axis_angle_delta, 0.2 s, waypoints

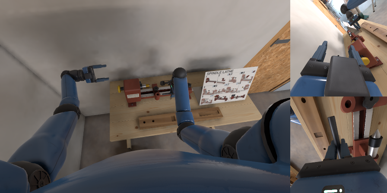R 522 -271 954, -1 -1 -100, 100 0 -1, 18. L 637 162 1130, 2 -100 -2, -57 0 -82, 72. Base. Camera 97 -10 1711, 50 -7 -86, -14 -99 0

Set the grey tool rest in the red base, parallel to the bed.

right position: 2.4 4.3 1.9; rotation: 0.81 -0.56 0.18 0.3; gripper: 0.1
left position: 0.0 0.0 0.0
base: 0.0 0.0 0.0
